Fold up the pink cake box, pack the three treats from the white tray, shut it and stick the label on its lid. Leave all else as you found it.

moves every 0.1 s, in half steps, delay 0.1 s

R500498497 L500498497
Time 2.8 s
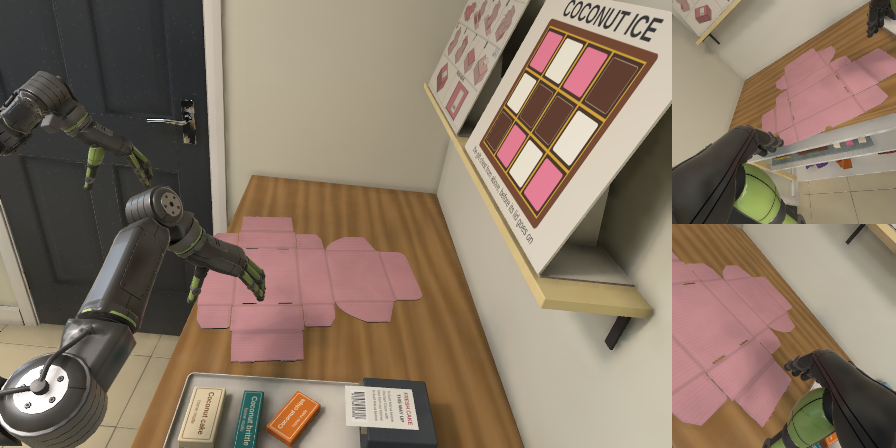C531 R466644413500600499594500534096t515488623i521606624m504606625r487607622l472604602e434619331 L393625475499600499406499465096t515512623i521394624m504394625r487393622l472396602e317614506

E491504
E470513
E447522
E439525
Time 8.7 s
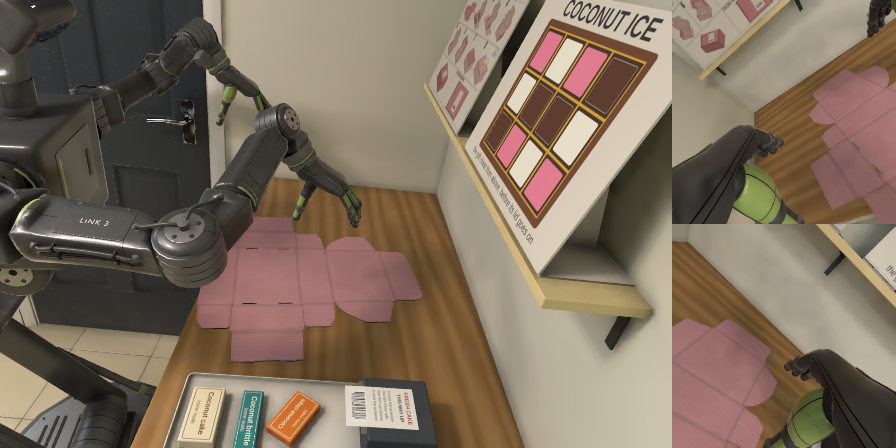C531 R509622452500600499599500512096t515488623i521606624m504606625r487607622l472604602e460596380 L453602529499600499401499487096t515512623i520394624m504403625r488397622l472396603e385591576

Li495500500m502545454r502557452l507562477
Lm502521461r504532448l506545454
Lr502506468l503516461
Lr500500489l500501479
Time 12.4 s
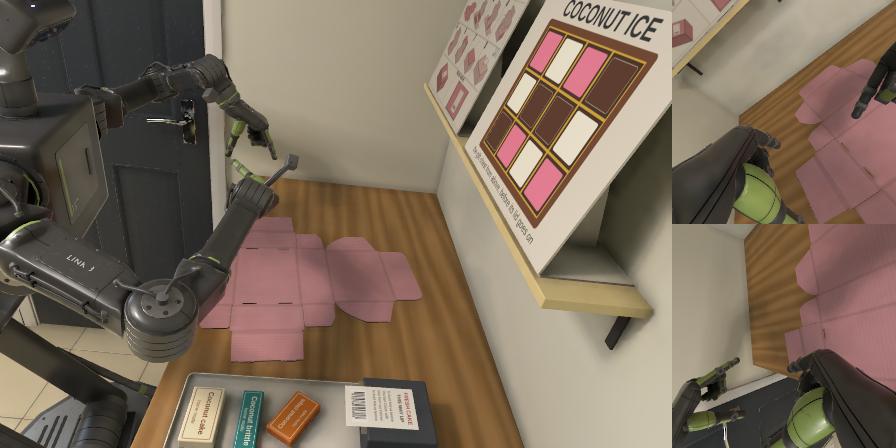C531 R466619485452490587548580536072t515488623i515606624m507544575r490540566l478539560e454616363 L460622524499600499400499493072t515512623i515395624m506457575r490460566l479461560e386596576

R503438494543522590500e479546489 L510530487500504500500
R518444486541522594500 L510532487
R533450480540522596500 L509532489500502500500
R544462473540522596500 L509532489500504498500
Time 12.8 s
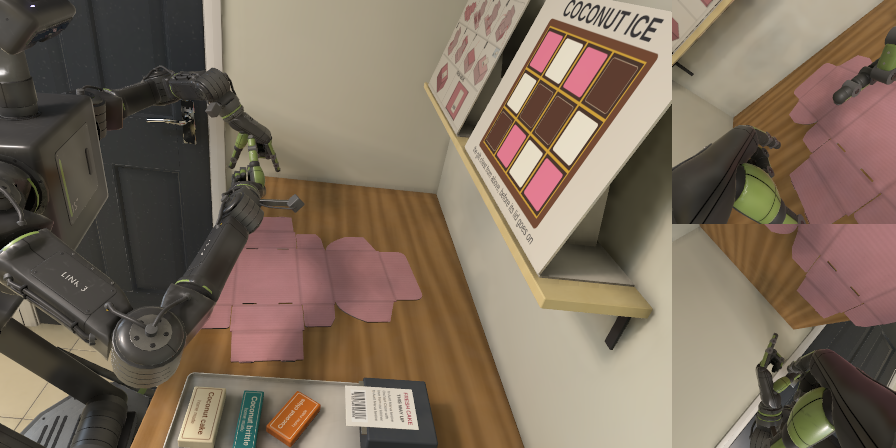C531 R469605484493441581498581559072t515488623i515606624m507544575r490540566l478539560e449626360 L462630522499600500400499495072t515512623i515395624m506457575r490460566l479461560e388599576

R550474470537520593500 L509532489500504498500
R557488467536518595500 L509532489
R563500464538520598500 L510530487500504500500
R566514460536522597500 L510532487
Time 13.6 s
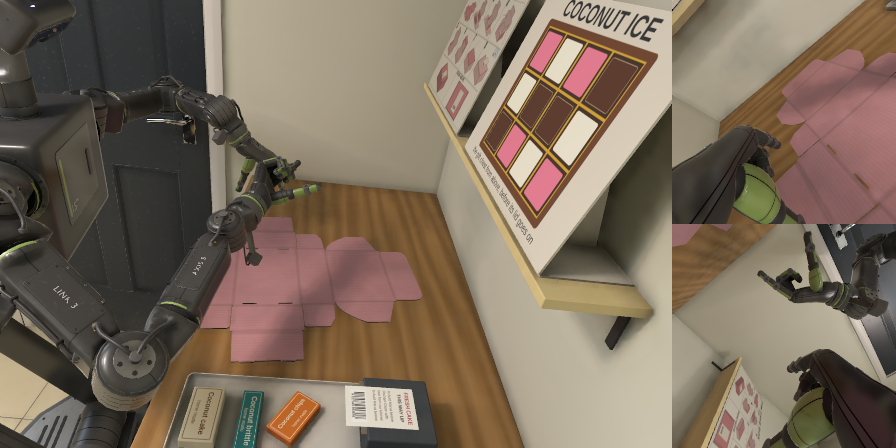C531 R498609467590476536462494592072t515488623i515606624m507544575r490540566l478539560e444634357 L467644518500600500400500500072t515512623i515395624m506457575r490460566l479461560e391604574

R538568458533528587500 L509532489500502500500
R525574459532528585500 L509532489500502498500e511506495
R517580460532530585500 L509532489500504498500
R505582460530532580500 L509530489
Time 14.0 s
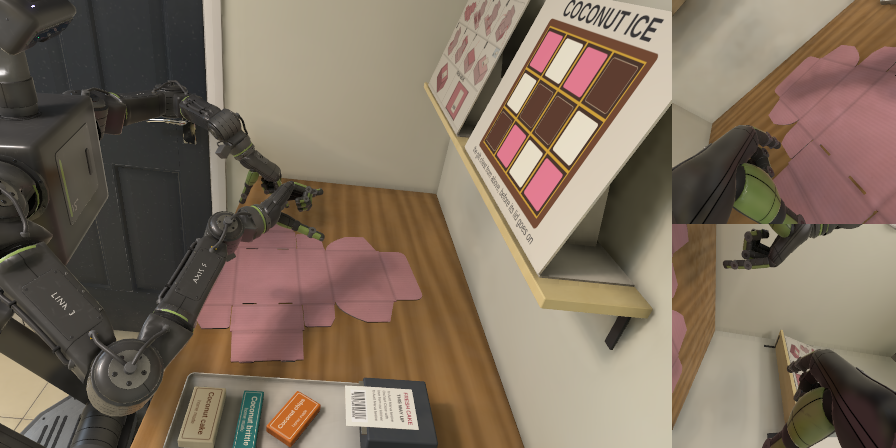C531 R506627458593531517498456590072t515488623i515606624m507544575r490540566l478539560e441639357 L470652516500600500400500502072t515512623i515395624m506457575r490460566l479461560e393606573

R495584459526536578500 L509532489500504500500
R483582460523538575500 L510532487
R475582459521542575500 L509530489500504500500
R463580457519546575500 L509530489
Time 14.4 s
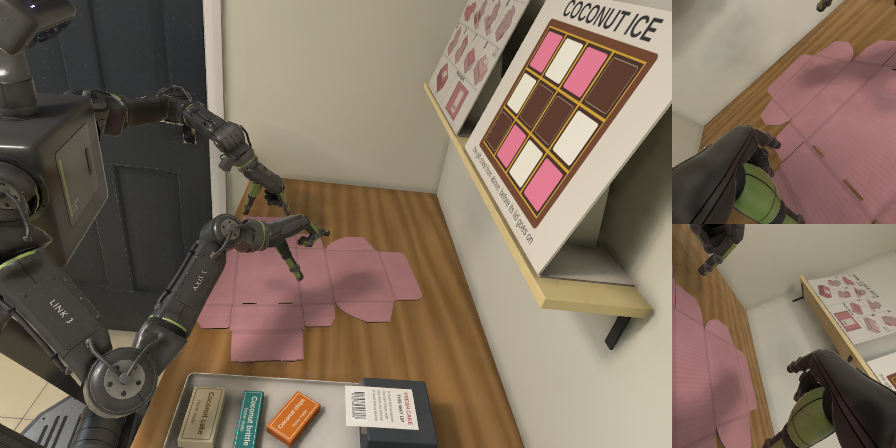C531 R503647449564577506549453574072t515488623i515606624m507544575r490540566l478539560e437645360 L472659514500600500400500505072t515512623i515395624m506457575r490460566l479461560e396609572

R449580455517548577500 L509532489500502498500
R439574454511550574500 L509534489500502498500
R435564456504550567500e492516517 L509532489500504500500
R450542467500536548500e499502508 L505522491
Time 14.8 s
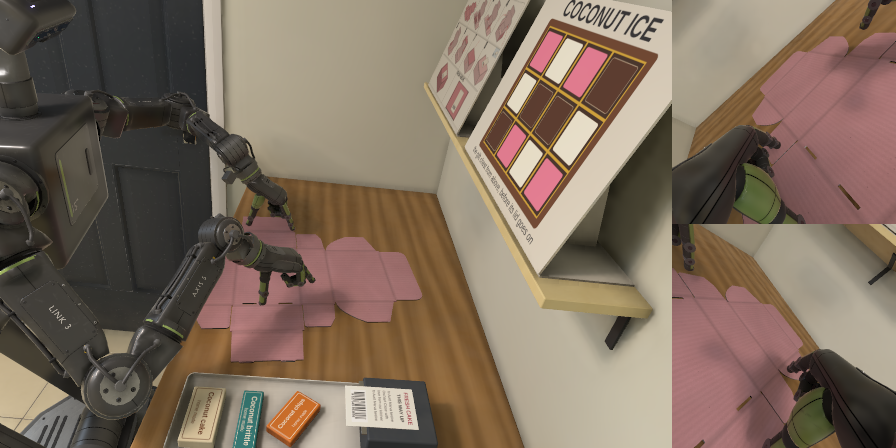C531 R490665440515599501589486544072t515488623i515606624m507544575r490540566l478539560e433651364 L474667512500600500400500507072t515512623i515395624m506457575r490460566l479461560e398613570

R476518483499516522500e504496501
R495502493
R500498498498500500500 L498498498
R500496498
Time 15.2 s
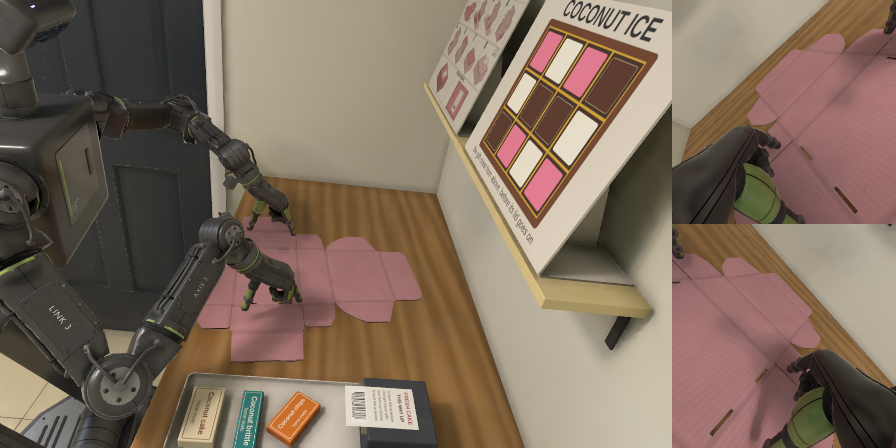C531 R485669437500600500594500533072t515488623i515606624m507544575r490540566l478539560e433652364 L475669511500600500400500508072t515512623i515395624m506457575r490460566l479461560e399614570

hold
hold
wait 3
R496520499 L494518501
R492540499 L492536503
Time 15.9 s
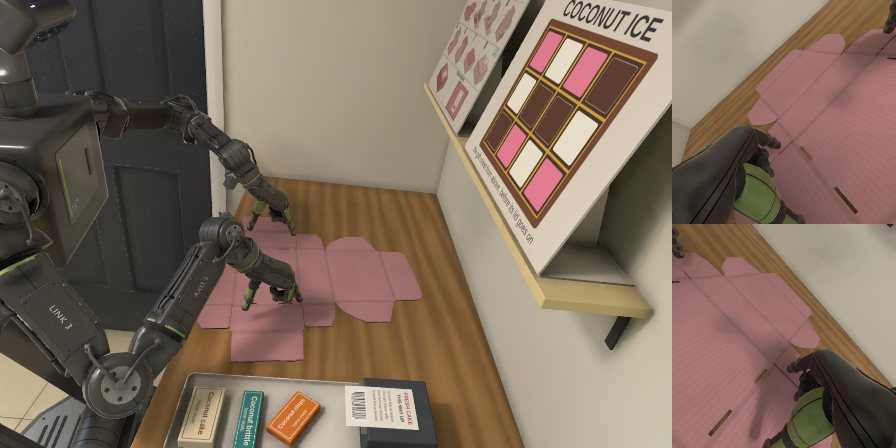C531 R485669437500600500594500533072t515488623i515606624m507544575r490540566l478539560e434652365 L475669511500600500400500508072t515512623i515395624m506457575r490460566l479461560e399614570

R492544497 L494540503
R496532498 L496530499
R500516498 L498516498
R498510498
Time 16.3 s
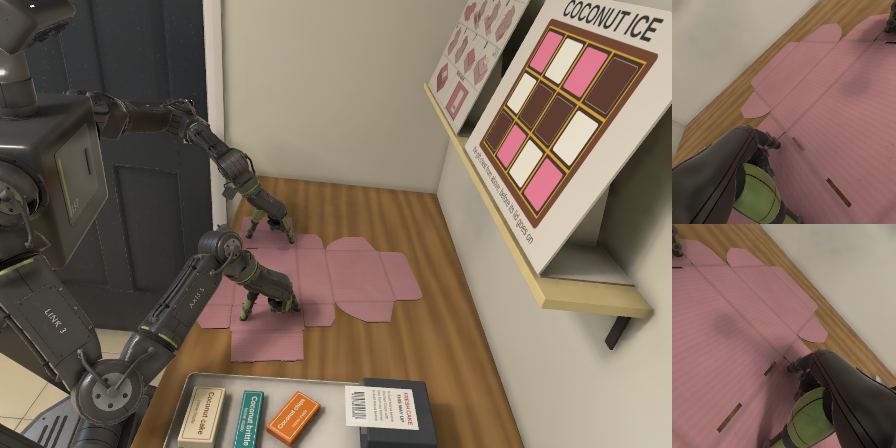C531 R485676437500600500594500533073t515487623i515606624m507544575r490540566l478539560e430654363 L474676512500600500400500508072t514513623i515395624m506457575r490460566l479461560e398617569

Li501500500
Rt500502501
Lt501498501
hold
R504510499 L504508499i501500500
R518510500 L516508500
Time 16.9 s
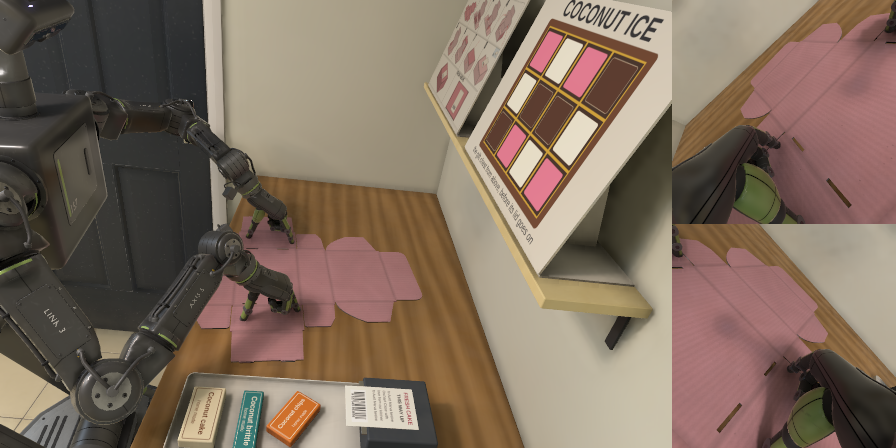C531 R485676437500600500594500533073t515487623i515606624m507544575r490540566l478539560e430654364 L474676512500600500400500508073t515513623i515394623m506457575r490460566l479461560e398617569

R532510500t500503501 L530508502
R540510501t500505501 L538508503t501495502
R534510500t500506502i500502499 L532508502i501499499
Ri500503499 L518506500t501493502i501500500
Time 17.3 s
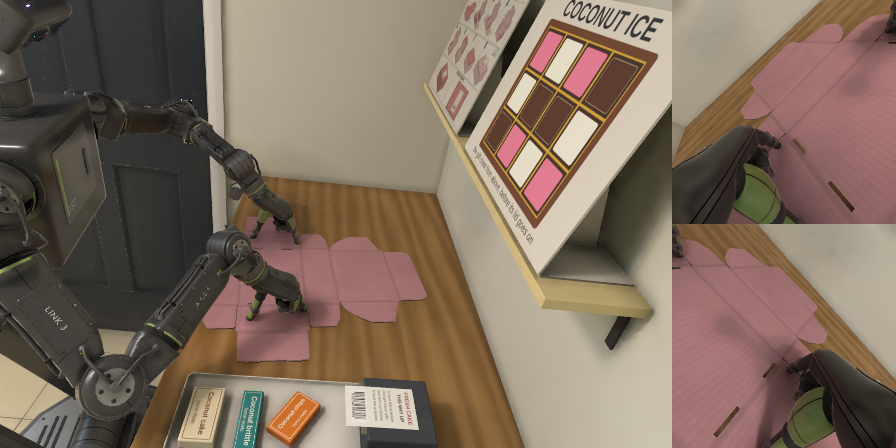C531 R489676437501600500594499533074t515485622i515604624m507544575r490540566l478539560e432653365 L479676512500600499400500508075t515516622i515395624m506457575r490460566l479461560e401618567

R506510499t500507502 Lt501492503i501502501
Lt501491503i501504502
Rt501507502i501502499 Li501506502
Rt501507502 Lt501491503i501507502
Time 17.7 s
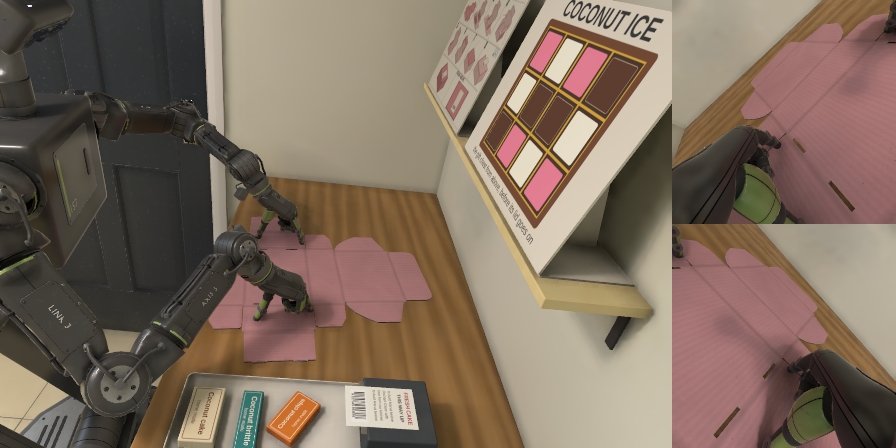C531 R492676437501600500594499533073t515486622i515605624m507544575r490540566l478539560e433653366 L481676512500600500400500508074t515515622i516395624m506457575r490460566l479461560e402618567

Rt501506502i501503499 Lt500490503i500507502
Rt500504501 Li500508502
Rt500501500 L500508500t500490503i500508502
Rt500498499 Li500509502
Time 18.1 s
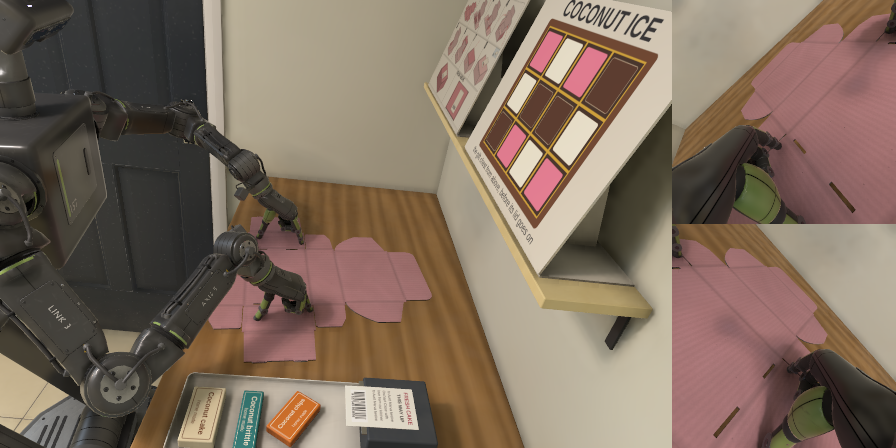C531 R492676437501600500594499533072t515487621i515605624m507544575r490540566l478539560e433653366 L482676512500600500400500508072t515514623i516397624m506457575r490460566l479461560e403618567

R500504498t500513502i500492501 L498502500502502500500t500486502i500517502
R498490498500498502500t500516503i500489501 L496490499i500517496
R493478495500488500500t500515503i500488501 L490480501500510500500t500488501i500513493
R475476489502470498500t500508502i500490499 L475476503499530496500t500491497i501511482
R460480481505454495500i500490489 L457478505497548492500t500490491i501508487e450466530
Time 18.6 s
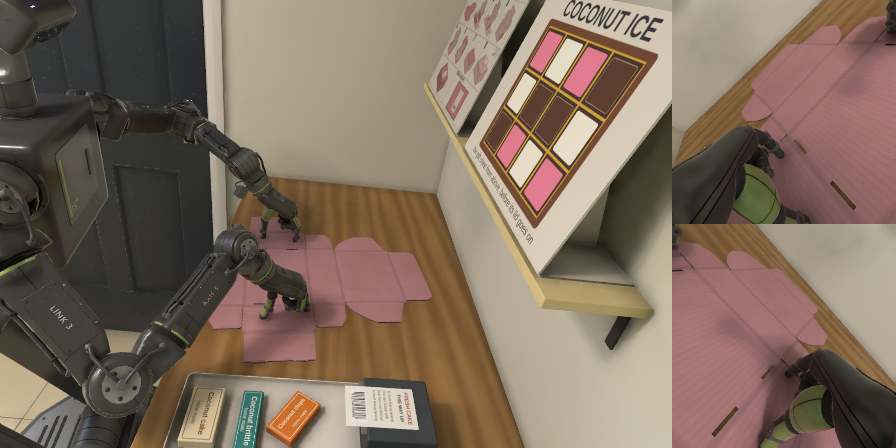C531 R492675437501600500593499537053t515501626i515594626m507544575r490540566l478539560e433652365 L481674512500600500401500511049t515500625i516415621m506457575r490460566l479461560e402617568

R450486478505446493500t500500497i501487483 L447484505497556492500t500487483i500503493
R452488478505444493500t500505493i501489485 L447488505497558494500t500490485i500501498
R452494478505442495500t501511485i501497493 L449496506497558496500t500490498i501507497m500500499r500500499l500500499
R450498478504444497500t500510484i500499498 L449500506499556496500t499503503i500501499m499500500r500499500l501500500
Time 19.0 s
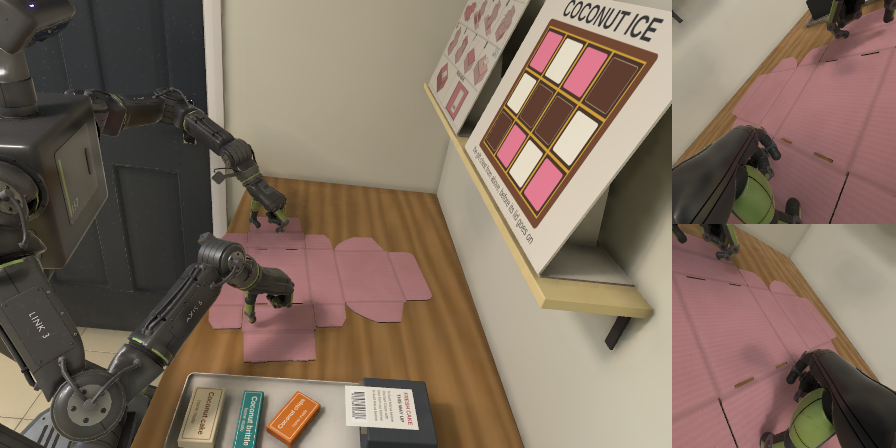C531 R483671433505600504573494568040t515506623i516578610m507544575r490540566l478539560e428648351 L471671513505600497413506548031t516485609i516422609m506457575r490460566l479461560e390610574

R448502479502446498500t500507494i500497499m500500499 L445502505498552498500t500500499i500501500
R446506481502450500500t500510502i502487496m500500497r500500497l501500498 L441506503498552500500t501492494i501506498m500500498r500499498l500500498
R444512481502452500500t500501498i500500499m499500500r500500499l501500500 L441510503500550500500t501499496i500499500m501500500r500501500l499500500
R452520484500460500500t500499495i499504501m500500501 L451518502500540500500r500500501l500500501
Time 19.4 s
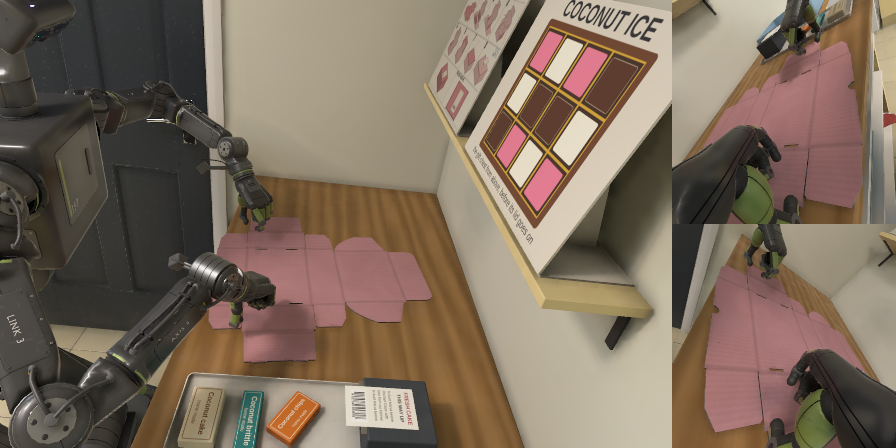C531 R472672429504600508540491591025t516518611i517572607m507544574r490540566l479539559e423643340 L460672514505600493438509578025t516481609i517427607m506457574r490459566l479461559e382608576

R471530490500476500500r500500501 L470530498500524500500t500504499m500500501r500500501
R488536497500492502500 L488536498500510500500
R496534499 L496534498
R498526500 L498526498
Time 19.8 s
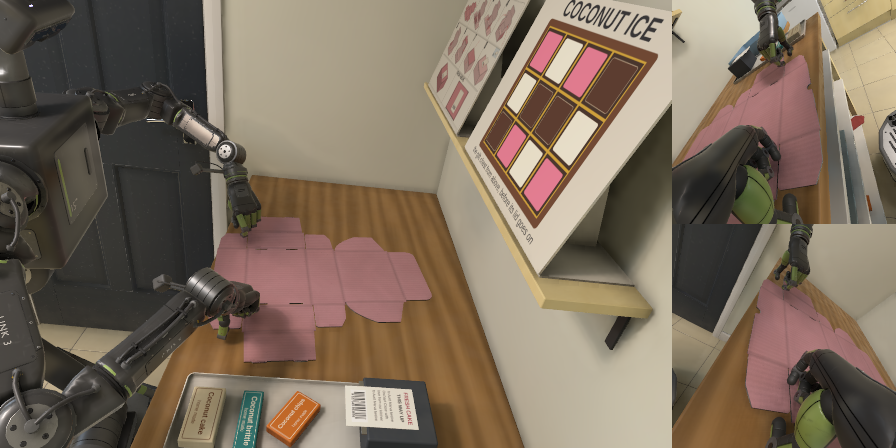C531 R465678427502600509522491597027t516518606i516576608m507544574r490540566l479539559e420642337 L453678515504600492454509588027t516483607i516424607m506457574r490460566l479461560e381609576

R498512500
hold
hold
R499506506t501498501 L499506494
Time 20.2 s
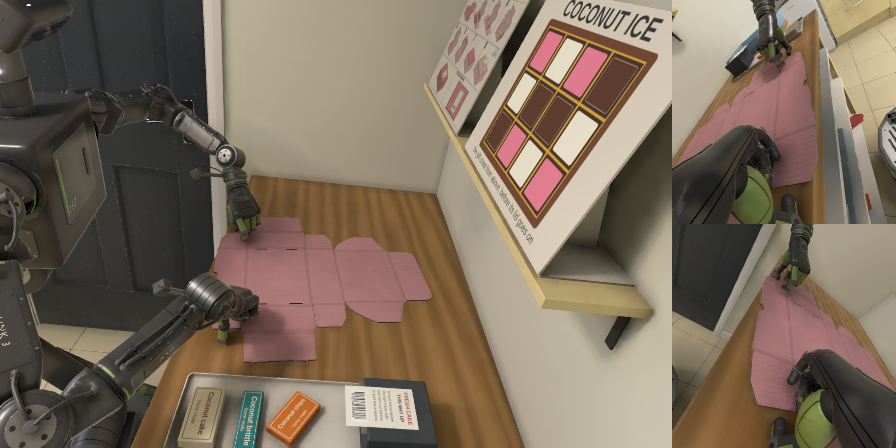C531 R465680427502600508522492597027t515518606i516576608m507544575r490540566l479539559e420643338 L453680515505600493454509588027t515482606i516424607m506457574r490460566l479461560e382610576

R497502510t501498501 L498502488
R494502515t502499501 L498500482
R494504517 L499500480
R494504517t502500500 L501500480
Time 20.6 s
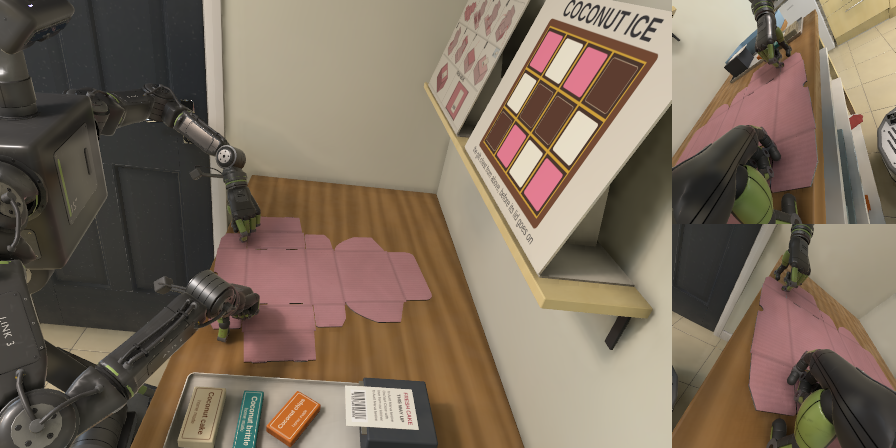C531 R465680429502600508522492597028t515517607i516576608m507544575r490540566l479539559e420643339 L453680513504600493454508589027t516482606i516424607m506457574r490460566l479461560e382610576

R496502518502500500500 L500500482
R496496516504500501500 L500494484496500499500
R497488512506500499500 L500484486494500497500t502499500
R495474511512500498500t503504499 L500472486491500495500t503497499
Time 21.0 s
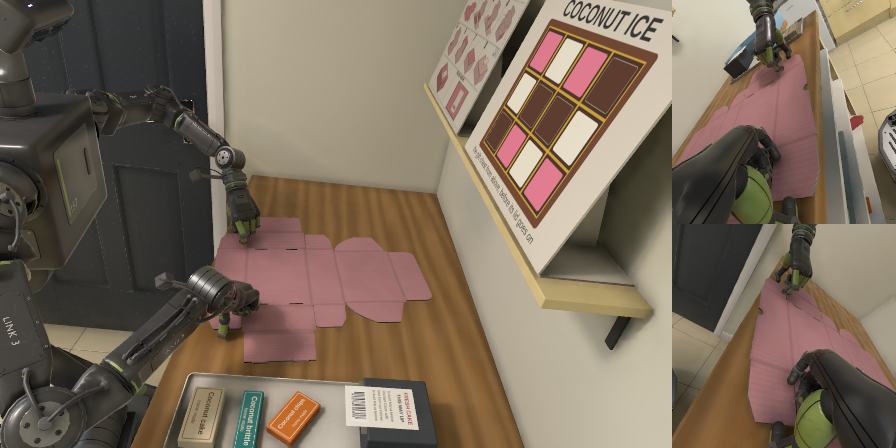C531 R464679431502600508522492597031t515514608i516576608m507544575r490540566l479539559e422644340 L453679511504600492454509589030t514485607i516424607m506457574r490460566l479461560e383611575

R494464513514500498500t503505498 L498464484489500495500
R492464517514500498500t503507497 L499466480489500495500t503494497
R494470519514502498500t504507496 L499470478489500495500
R493474521512502500500t504508495 L499474476488498497500t504493496
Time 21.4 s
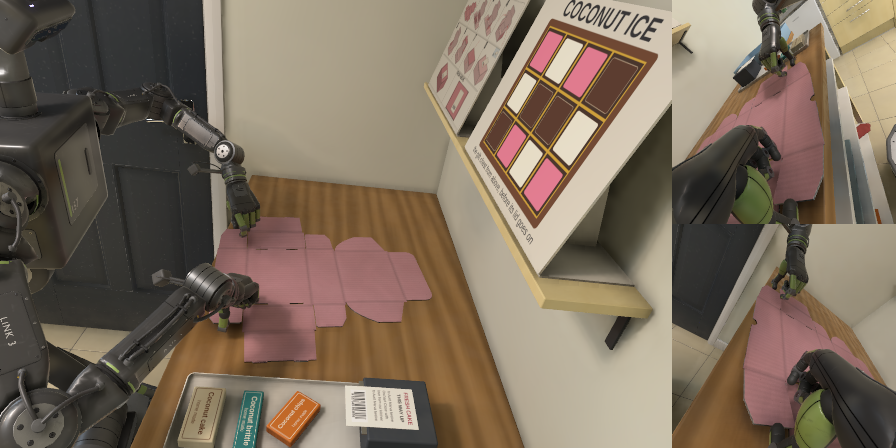C531 R464674432504599515521485597032t514513609i516576608m507544575r490540566l479539559e421643339 L453673510508599487455515588032t514487609i516424607m506457574r490460566l479461560e381609576

R493476523512500500500t504509495 L499478474488498497500t504492496
R492474531516500498500t504508496 L500474466485500494500
R491474539521502497500 L501474458481500494500t504493497
R492478545520506499500 L502478452481496494500
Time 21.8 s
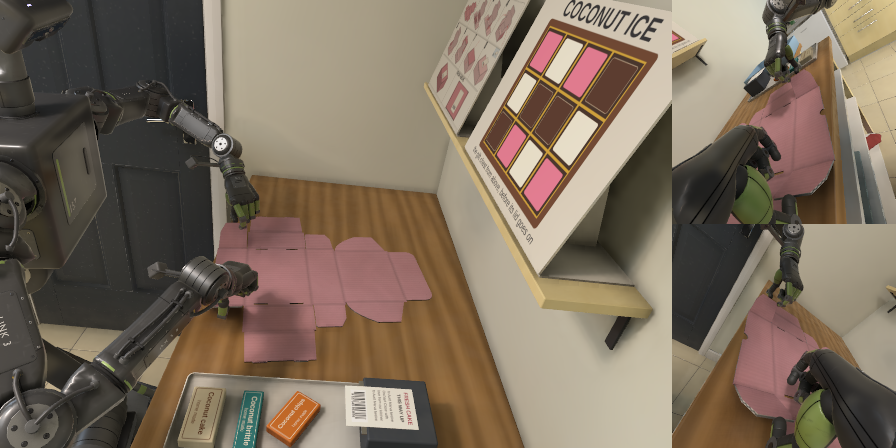C531 R464665436506597525520475595023t516522604i516576608m507544575r490540566l479539559e421643339 L454665506513597478456526586025t516480605i516424607m506457574r490460566l479461560e379608577

R494482546518510498500t502499500 L504482450483490492500t503500499
R496486546514518498500t502496501 L506486450487482492500t502503501e508496499
R496490546508524497500t501495502 L506490452492476497500t501504502
R497498540500526500500t500494502 L505498458500476502500t500505502
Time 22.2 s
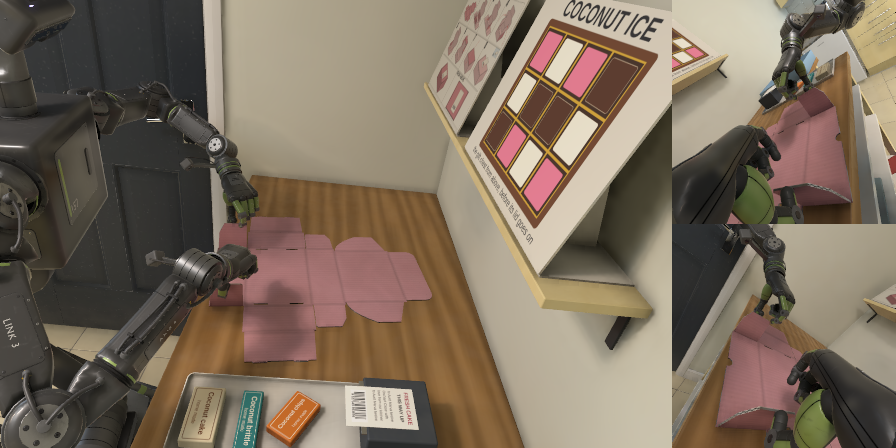C531 R463662444510594534526465590021t518523604i516576608m507544575r490540566l479539559e421647343 L456661497519594470451535580021t518477604i516424607m506457574r490460566l479461560e379608577

R498506532492524503500t499494502 L505506464505478505500t500505502
R501516526487524506500t499495501 L508514471511478507500t499505501
R503524525483526510500t499497500 L509522475517474512500t499504501
R503534521478526511500t499498500 L511532479518472516500e547542478
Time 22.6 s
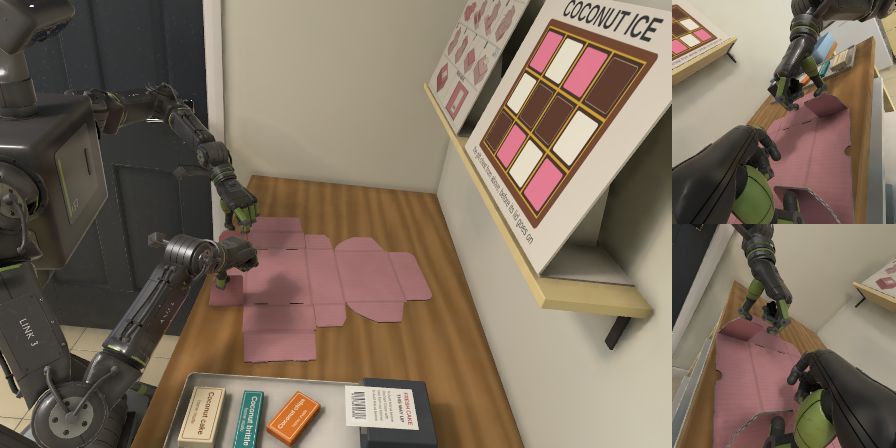C531 R463663452513595527542470585028t518517606i516576608m507544575r490540566l479539559e422654353 L457663490519595477438530572027t518482606i516424607m506457574r490460566l479461560e386609575

R502542516476524513500 L510540483518474518500t499502500
R500546514478518513500 L506546485516480518500
R500548512487512508500 L504548486511488511500t499500499
R499542508494506503500t499499499 L500542488505494505500
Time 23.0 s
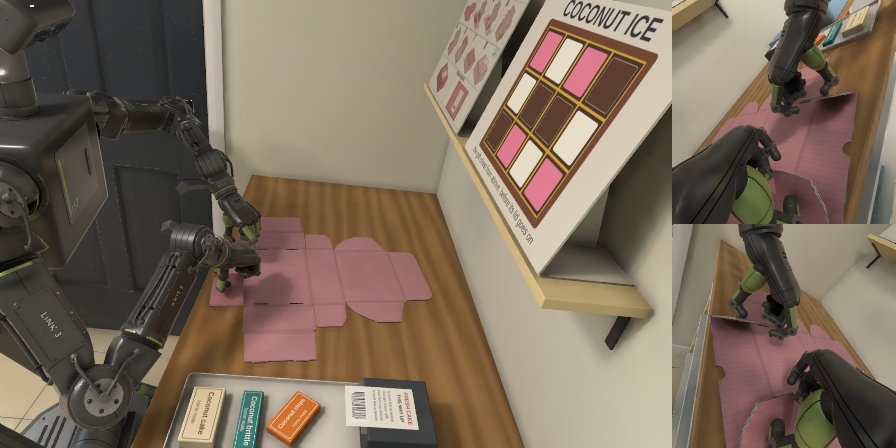C531 R464672455507599510558488580029t517516607i516576608m507544575r490540566l479539559e426658365 L459672487509599492423512562029t517484607i516424607m506457574r490460566l479461560e396617570

R496522503t499500499 L497522494t499499499
hold
R498498498
hold
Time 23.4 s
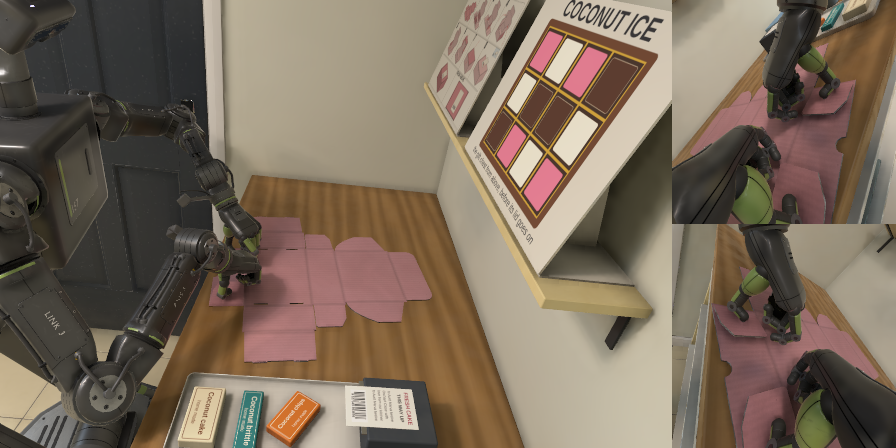C531 R463678456505600506561492579028t516517607i516576608m507544575r490540566l479539559e425660367 L459677486507600495421509561027t516483606i516424607m506457574r490460566l479461560e398621568

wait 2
L500498498
R498498498
Lt501501500
L498498498
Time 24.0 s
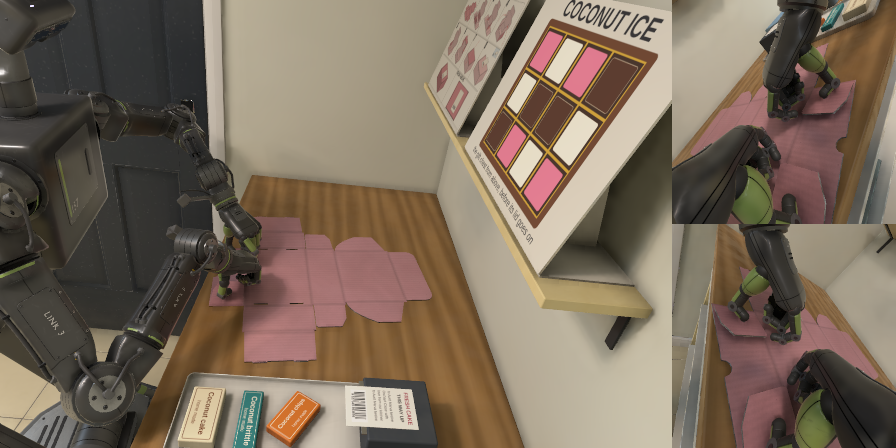C531 R463678456505600507561492579028t516517606i516576608m507544575r490540566l479539559e425660366 L459677486507600495421509561027t516483606i516424607m506457574r490460566l479461560e398621568

hold
R498496498 L498496498
R500474488 L495474507500502500500
R501444476500496500500 L493444521500504500500
R503424464500488500500t501500500 L494422533500512498500
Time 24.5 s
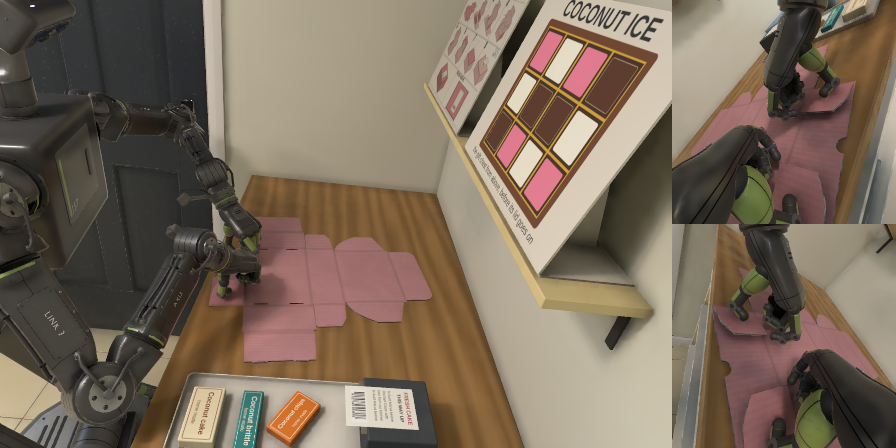C531 R463676455505600507561492579028t516517606i516576608m507544575r490540566l479539559e425659366 L459675487507600494421509561028t516483607i516424607m506457574r490460566l479461560e398619569

R504420456500478500500 L493418539500522500500
R518430450500472500500 L508430549502528500500t500499500
R539446448500468500500 L527446556502530500500
R565462450500468500500 L551464561500532502500
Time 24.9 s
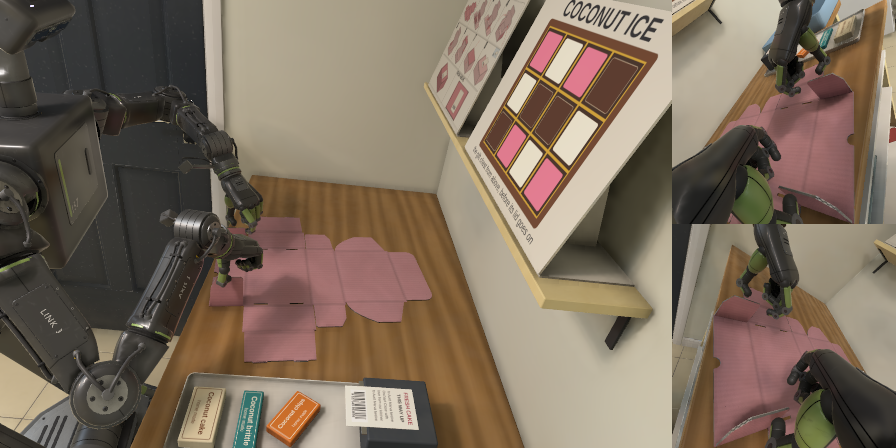C531 R465660447505600507549492587028t517517607i516576608m507544575r490540566l479539559e432650359 L459660496506600494431509571028t517483607i516424607m506457574r490460566l479461560e391608574

R585478452502468500500t499500500 L568478565500532502500
R596492460502474500500 L579492560500528500500
R599504466500480500500 L586502553500522500500
R598516476500486500500 L589516544500514500500
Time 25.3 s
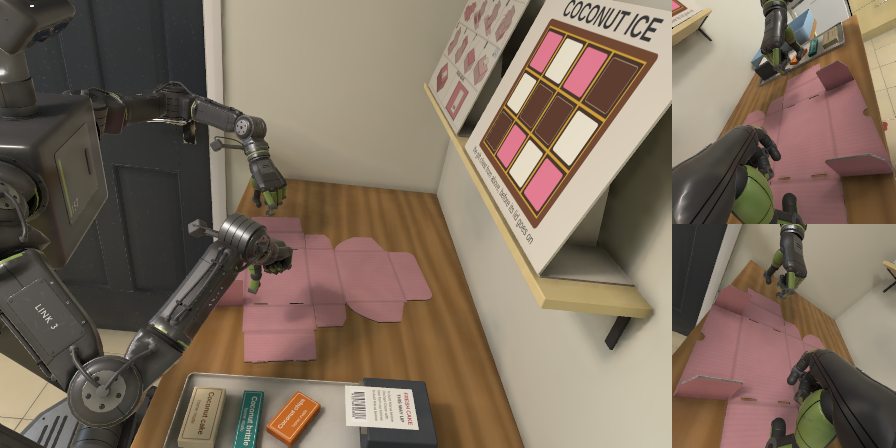C531 R483655437502600509529491595028t516517607i516576608m507544575r490540566l479539559e437641355 L472655509504600492448509585027t516482607i516424607m506457574r490460566l479461560e396607572

R597524484500492500500 L592526538500508498500e570518460
R596534492 L593534532502504498500e573516453
R591542495 L587540527e571518447
R579554500 L574552517e568526442
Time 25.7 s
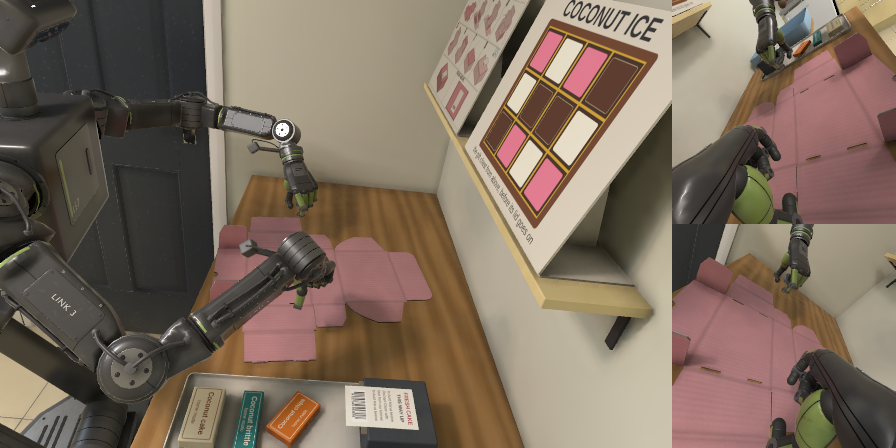C531 R504660433501600509522491597028t516517607i516576608m507544575r490540566l479539559e444637363 L492660518504600491454509589027t516482607i516424607m506457574r490460566l479461560e410611564

R562566506 L561564510e558530441
R539566507 L540564503e545530449
R518554504 L520554501e527524465
R504540502 L506540499
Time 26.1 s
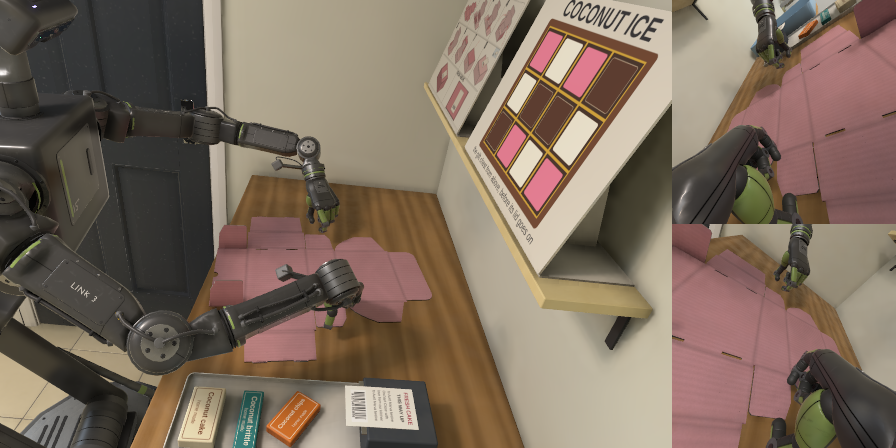C531 R518673434501600509522491597028t516517607i516576608m507544575r490540566l479539559e449636373 L506673521503600492455509589027t516482607i516424607m506457574r490460566l479461560e423617552

R498534500 L498532498
R498520500500500498500 L498516498
L498506500
Lt500501500
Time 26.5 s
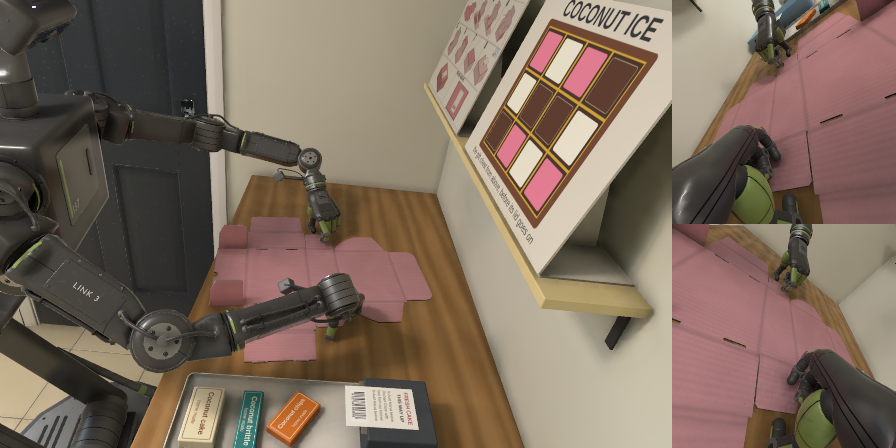C531 R519680435502600509522491597028t516517606i516576608m507544575r490540566l479539559e448638375 L507680521504600492454509588027t516482607i516424607m506457574r490460566l479461560e424620550

Rt501500500
L498504498
R498504500 L496502498
R496502503 L497500496
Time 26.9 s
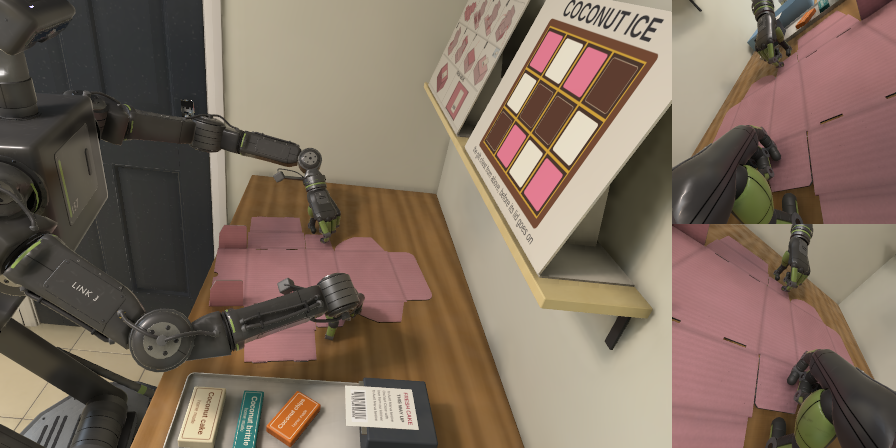C531 R519680434502600508522491597028t516517606i516576608m507544575r490540566l479539559e449637376 L507680521504600493454508588027t516483606i516424607m506457574r490460566l479461560e424620549

R495500509 L497498490t500501500
R494500515 L498498484
R494500517 L499498480
R494500515 L499498480
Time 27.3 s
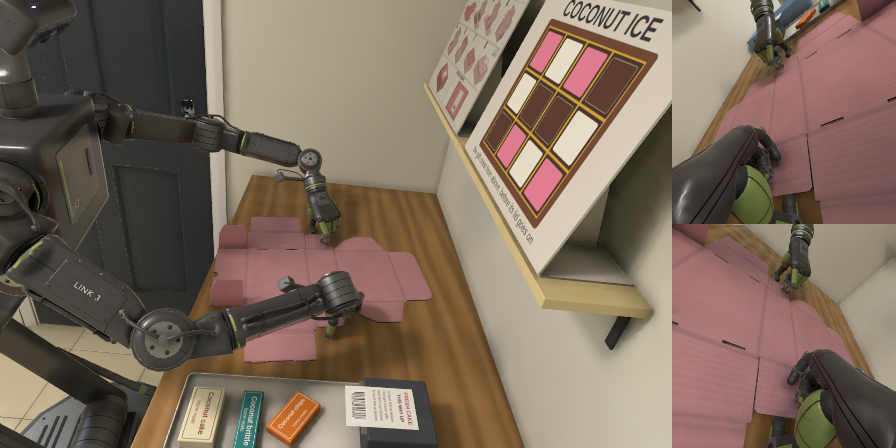C531 R519680436502600508522492597028t516517606i516576608m507544575r490540566l479539559e449638376 L507680519504600493454508588028t516483607i516424607m506457574r490460566l479461560e424620550

R494494513 L500492484496500499500
R495486511506500499500 L500486486494500499500t501498499
R494474513510500497500 L500474484490500497500t502496499
R494462515512500498500t502504499 L498462482489500495500t502496498
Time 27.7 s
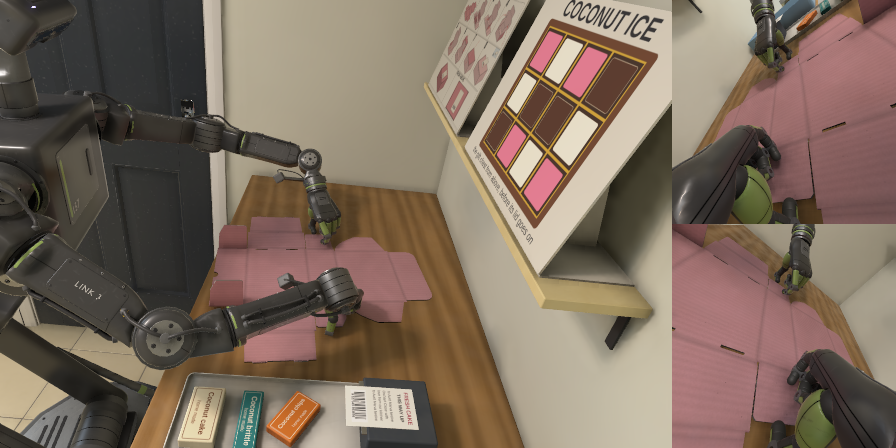C531 R519679438502600509522491597030t515515608i516576608m507544575r490540566l479539559e449638376 L507679518504600492454509588031t514486608i516424607m506457574r490460566l479461560e424620550

R492462517514500498500t502505498 L497462477489500493500t503495497
R492468519512500498500t503506497 L499468476489500495500t504494497
R493474521512500498500 L499474474488500497500t504494497
R493478523512500500500t504506497 L502478472488502497500t504494497
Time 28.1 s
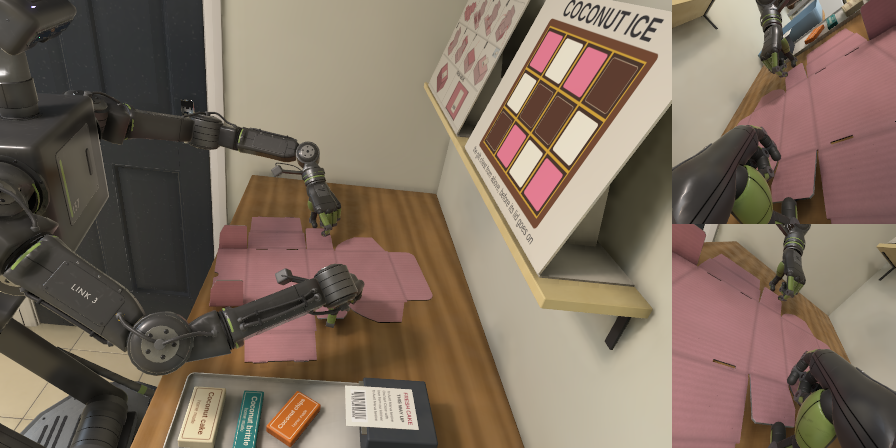C531 R519672439504599516521483596031t514514608i516576608m507544575r490540566l479539559e448638375 L508672517509599485454517587030t514485607i516424607m506457574r490460566l479461560e422619552

R492476529514500498500t504506497 L500476466487502494500
R491472537518500498500 L501474460483500492500t504496498
R491476543520502499500 L502476454481496492500e491508505
R490478545519508496500t502500500 L504480452483492492500t503501500
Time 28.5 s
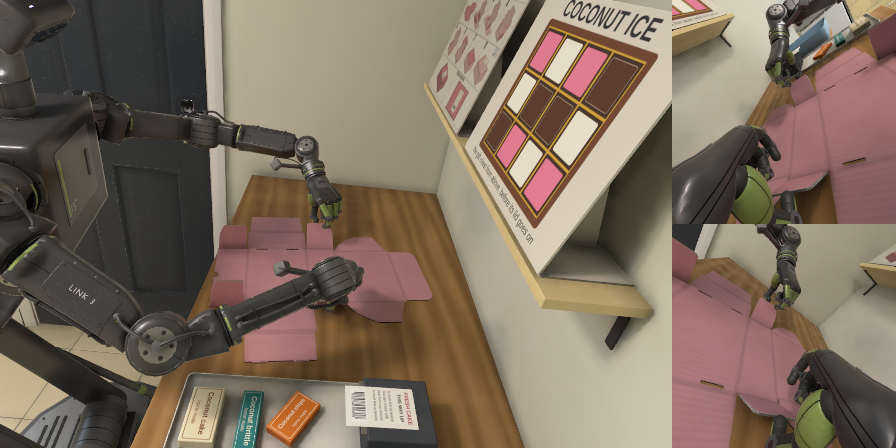C531 R518665443506596526521473594024t517521605i516576608m507544575r490540566l479539559e448638375 L508665512513596476456527586023t516479605i516424607m506457574r490460566l479461560e421619553

R492484547515516496500t501498501 L506484450487484494500t502503501
R494488548508524499500t500496501 L506488452493476495500t501504501
R494498544500528502500t500496502 L506498454500472500500t500504501
R497510540489528505500t499496501 L507510461509472507500t500504501
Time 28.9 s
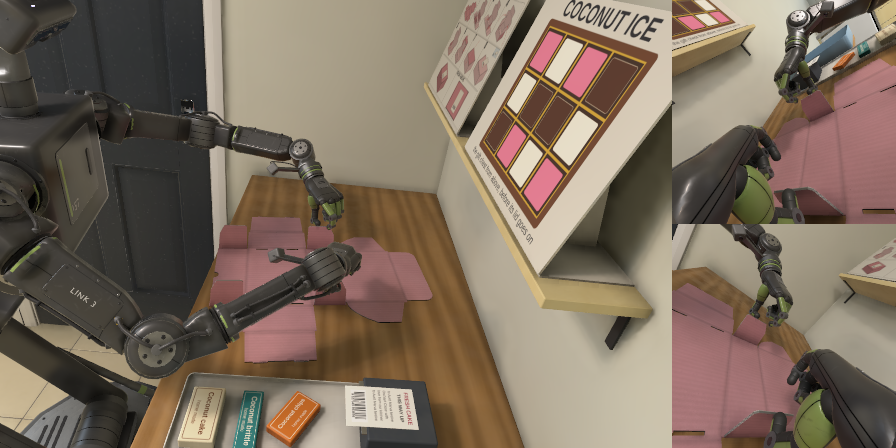C531 R518661453511593534530464588024t518521605i516576608m507544575r490540566l479539559e446642377 L511661502520593470448536578024t518479605i516424607m506457574r490460566l479461560e419620555

R498524532483528508500t499496501 L508522467515472512500t499504501
R501532526478530511500t499497501 L509530473518472516500t499503501e530462484
R501538520476526513500 L507538479520474519500t499502500e537464474
R500542516478522513500t499498500 L504542482520478519500t499501500
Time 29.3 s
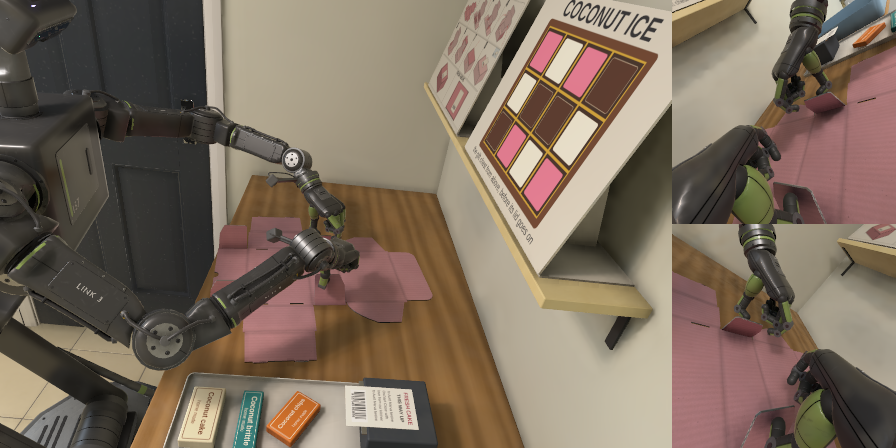C531 R518666460512597521550476584028t517517607i516576608m507544575r490540566l479539559e446642382 L512666496516597483431524568028t517483607i516424607m506457574r490460566l479461560e422614554

R498548512485514510500 L502546486512484514500t499501500
R499548510491508505500 L502546488507492507500
R499532506496504501500t500500499 L499532492504496502500t499500500
R498512502 L499512496
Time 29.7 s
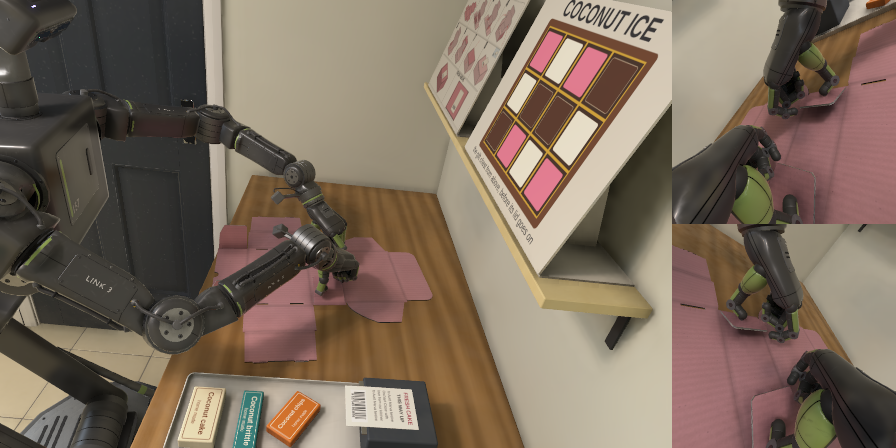C531 R518676462506600508560491579029t516516607i516576608m507544575r490540566l479539559e447642388 L513676494507600494422509561028t516484607i516424607m506457574r490460566l479461560e428613548

hold
Rt500500499
hold
Rt501500500
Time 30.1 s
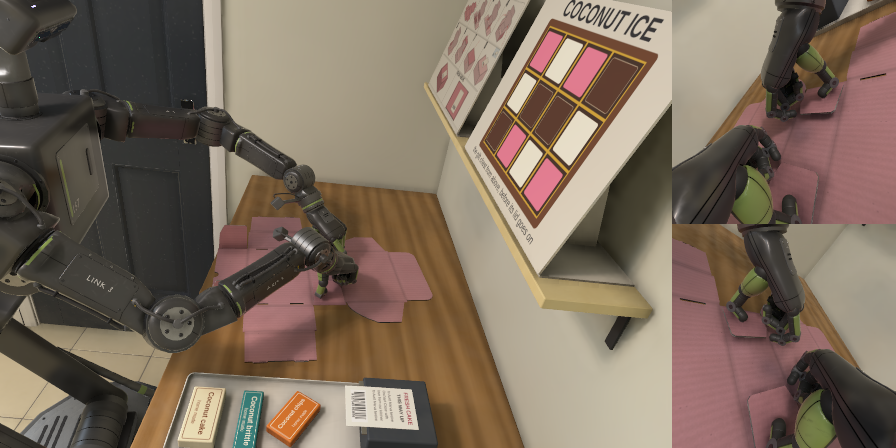C531 R518678463505600507561491579028t516517606i516576608m507544575r490540566l479539559e447642389 L513677493507600495421509561028t515484607i516424607m506457574r490460566l479461560e428613547

Lt501499499
hold
hold
hold
R498468488500498500500 L495466509500502500500
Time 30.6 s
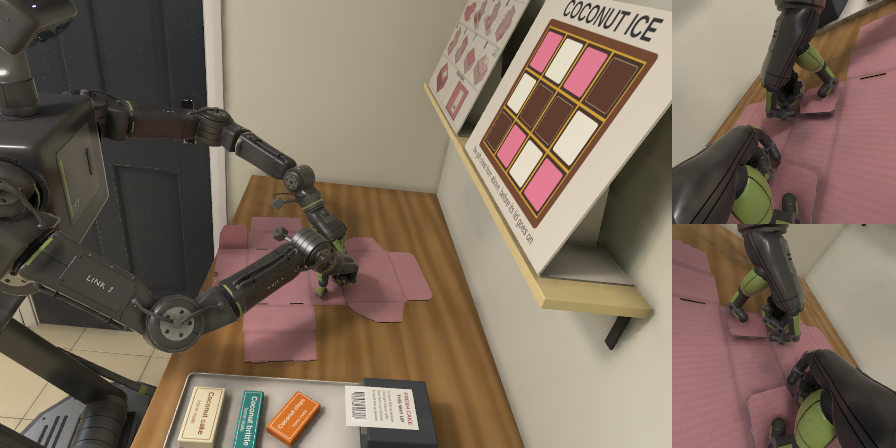C531 R518678463506600507561491579028t516517607i516576608m507544575r490540566l479539559e447642389 L513678493507600495421509561027t516482606i516424607m506457574r490460566l479461560e428613547

R499438474500496500500 L493436521500504500500
R501420462500488500500 L492418533500512500500t500501500
R496420455500478500500 L485422540500522500500
R487430442500472500500 L473432551500528500500e478478528
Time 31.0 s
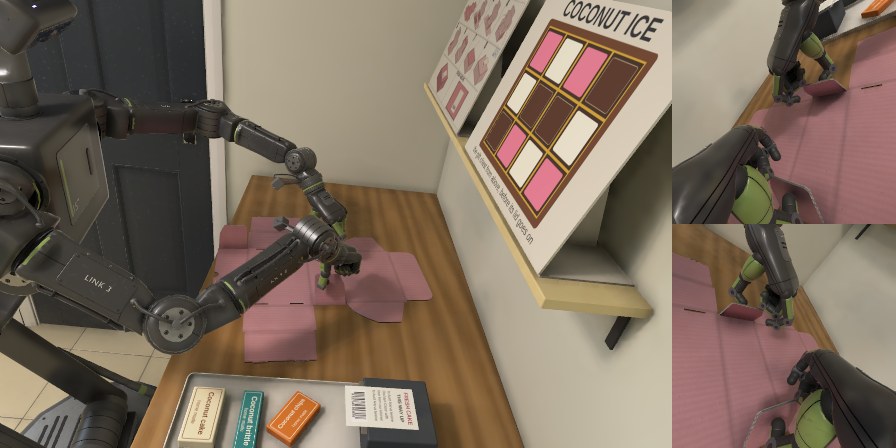C531 R518665457505600507555491583028t517517607i516576608m507544575r490540566l479539559e449639385 L512665499507600494425509566027t516482606i516424607m506457574r490460566l479461560e426610551

R476448432500470500500t499500500 L460446557500530502500
R463464423500470500500 L446462564500530502500
R454478414500472500500 L433478568500528500500
R449492409500474502500 L428492572500526500500
